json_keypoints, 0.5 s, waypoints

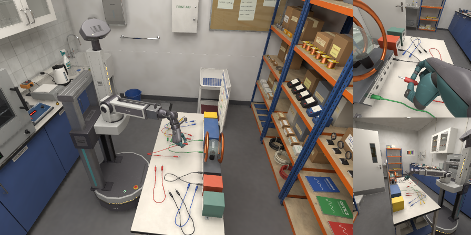R 656 -306 132, 54 3 -84, -20 -97 -16, 0, tips 19 36 104, 22 57 103, 7 33 70, -8 29 64, -17 31 57. Base. Camera 650 -1371 1152, -4 81 -59, 100 6 1
{"arm": {"points": [591.4, -309.1, 233.3, 658.2, -296.3, 133.9, 654.2, -315.6, 130.7], "thumb": [19.4, 36.3, 104.3], "index": [21.5, 57.1, 103.2], "middle": [7.0, 32.5, 69.9], "ring": [-7.9, 28.7, 64.0], "little": [-17.2, 30.9, 56.6]}, "base": [0.0, 0.0, 0.000]}

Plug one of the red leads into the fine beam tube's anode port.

{"arm": {"points": [653.4, -332.7, 138.7, 712.8, -294.6, 41.1, 711.6, -313.6, 35.0], "thumb": [20.1, 44.8, 98.9], "index": [21.3, 48.6, 97.8], "middle": [7.0, 33.0, 70.3], "ring": [-7.9, 29.3, 62.7], "little": [-16.2, 30.8, 57.8]}, "base": [0.2, 0.0, 0.000]}
